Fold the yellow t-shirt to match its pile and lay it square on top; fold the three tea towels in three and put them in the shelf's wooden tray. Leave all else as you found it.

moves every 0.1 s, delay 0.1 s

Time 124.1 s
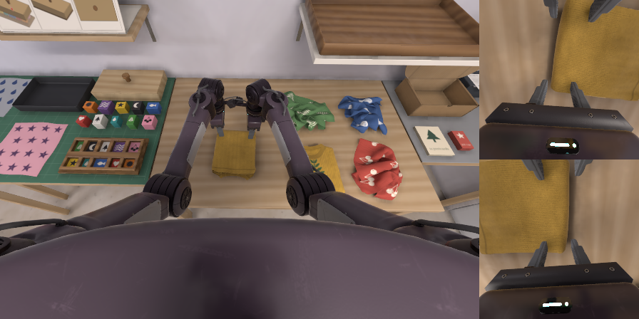C562 R512658369493600500501500600047e542602284 L481658372507600500500500400045e458603283 E500562

R500504500 L501503501500500500505
R501504499 L500503501
R501504499 L500504499
R500504497 L500505497
R500504496 L500505496
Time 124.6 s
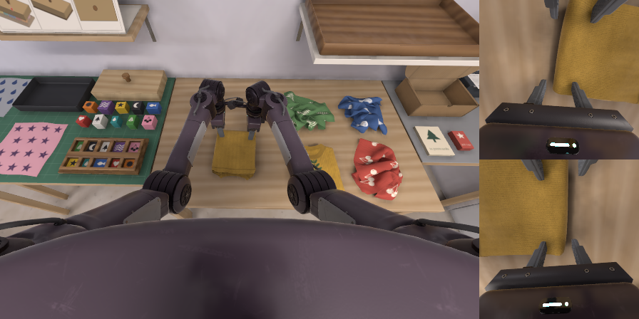C562 R512661370493600500501500600050e543602284 L482660373507600500500500400050e458602284 E500562

R500505495 L500504496
R500505495 L500504496
R500504497 L499504497
R501504498 L499504497
R501504498 L500505497
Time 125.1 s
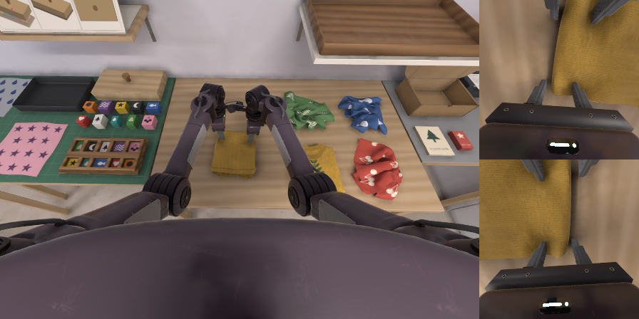C562 R512663368493600500501500600050e543603283 L482663372507600500500500400050e458603283 E500562

R500504498 L500504498
L500502498
hold
hold
hold
hold
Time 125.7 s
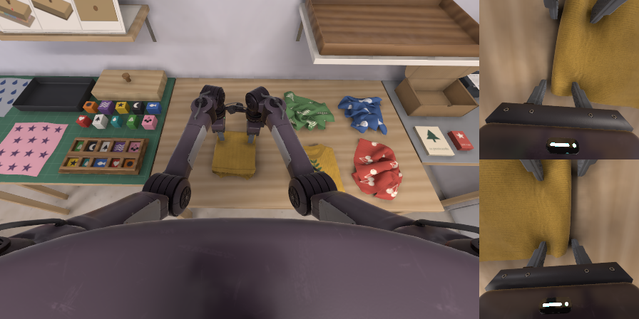C562 R512665368493600500501500600050e544603284 L482665372507600500500500400050e457603283 E500562

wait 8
R500502498498500500500 L500502499497500500500
R500503498495500500500 L500503499494500500500
R500503499493500500500 L500503499494500500500
R500503498493500500500 L500503498494500500500
hold
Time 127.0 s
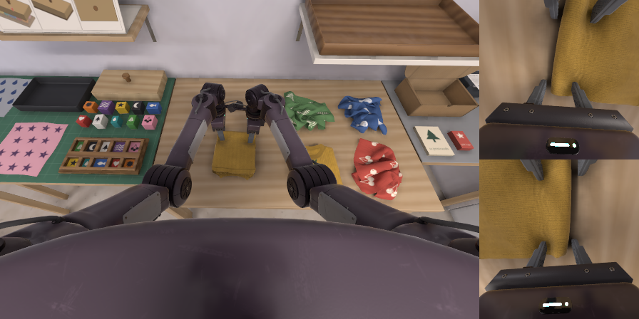C562 R512665369493599492501508600050e542599288 L481665372507599492500492400051e458600287 E500562

R500501498
L500501498500500500500
R500501498500499500496 L500501498500500500495
hold
hold
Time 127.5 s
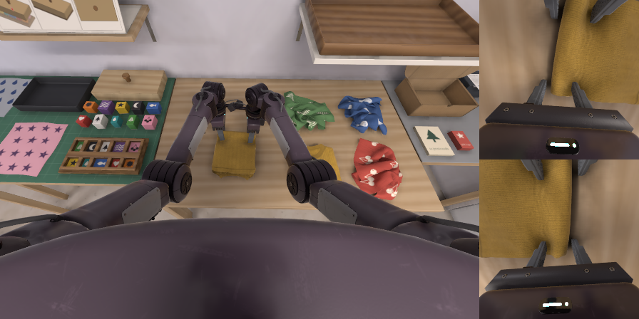C562 R512665369493599489500511599050e542597290 L481665372507599489500489401050e458598289 E500562

hold
hold
hold
R500501499501500500496 L500501499500500500496
hold
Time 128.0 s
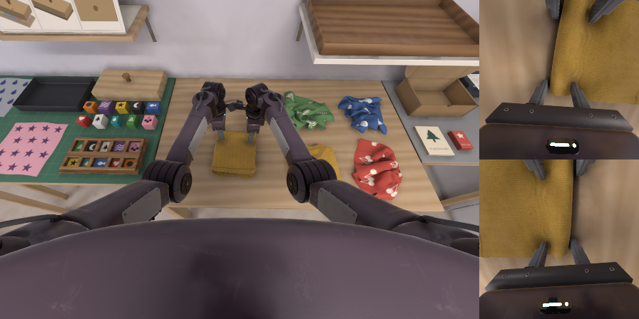C562 R512665369493599489500511599043e542597290 L481665372507599489500489401042e458598290 E500562

R500502498500500500495 L500502499501500500496
R500502497 L501501498
R500501497500500500496 L500501497501500500495
R500501497
R500502497501500500495 L500502497500500500495
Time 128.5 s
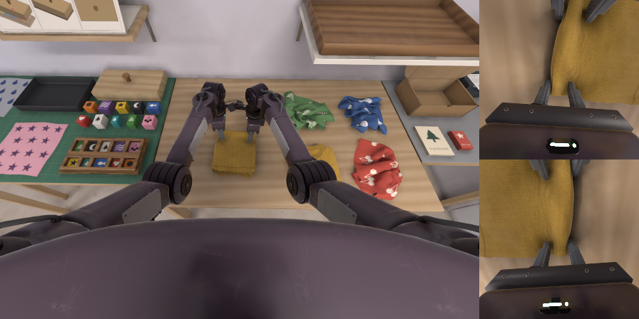C562 R512665368493599489500511599034e542598290 L481665371507599490500490401034e459598289 E500562

R500501496
R500501496500500500495 L500501497500501500496
R500502496 L500501496
R500502497500500500496 L500502496500500500495
R500501496 L500502496
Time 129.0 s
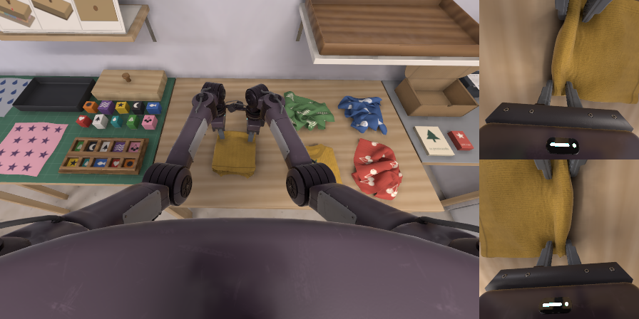C562 R512665367493599489501511599022e542599288 L482665370507599489499489401022e458599288 E500562

R500501496500500500495 L500502496500500500495
R500502496 L500502496
R500502496500500500495 L500502496500500500494
R500501496 L500501496
R500502496500500500495 L500502495500500500495
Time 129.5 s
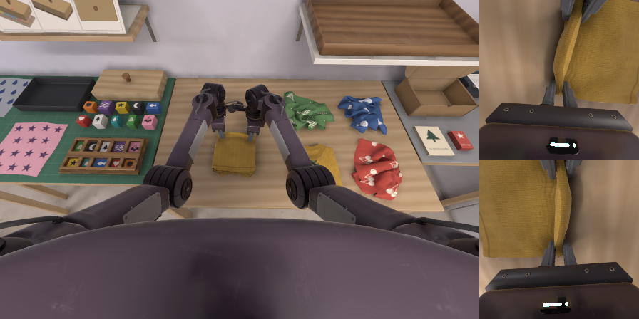C562 R512665366493599489501511599015e542600287 L482665370507599490499490401014e458600287 E500562

R501502496
R501502495500500500496 L500502495500500500497
hold
R500503495500500500495 L500503496499500500495
R500503495500500500495 L500503496499500500495
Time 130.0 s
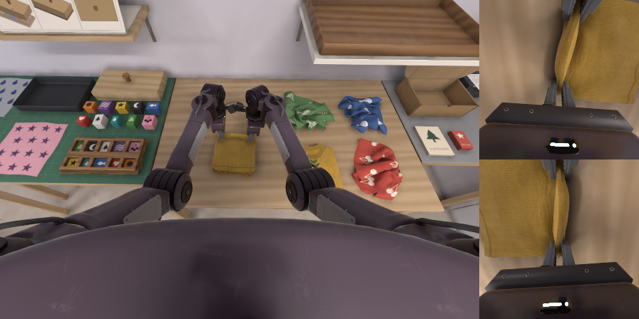C562 R512664366493599490501510600009e542601286 L482665369507599490499490400007e458601286 E500562

R501503495 L500502495
R501503495
L500503496
R500503495 L500503495
L500502495
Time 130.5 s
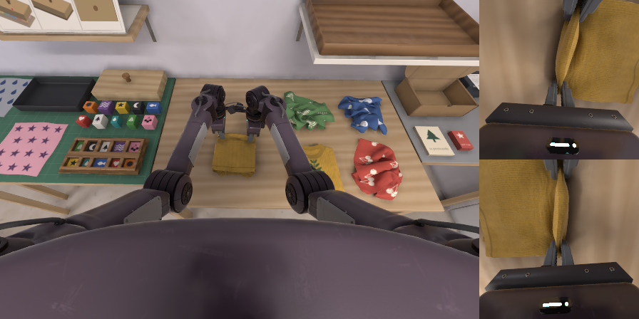C562 R512664365493599491501509600008e542602285 L482665368507599490499490401007e459602285 E500562

hold
R501503496
hold
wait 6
Re503494508
Re505491512
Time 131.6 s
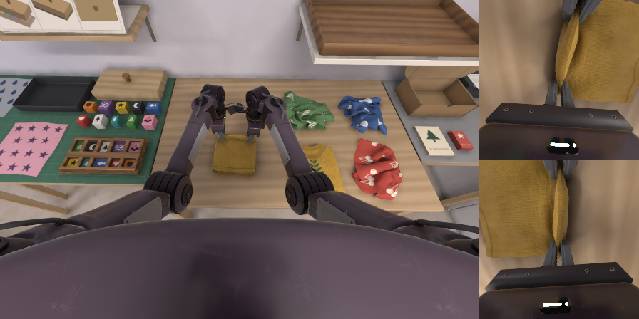C562 R512664364493599491501509600008e542602284 L482664367507599490499490401007e459602284 E500562

Re506490513
Re506489514
Re507488515
Re507487516
R500503497e507485517
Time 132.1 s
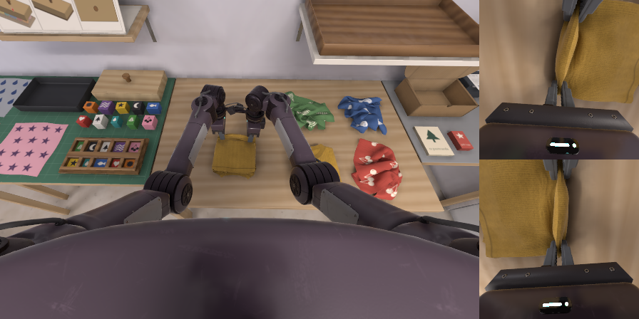C562 R512665364493599491501509600008e544598290 L482665367507599490499490401007e459602284 E500562

Re508483517
Re507482517
Re506482516
Re505481515
Re503481514
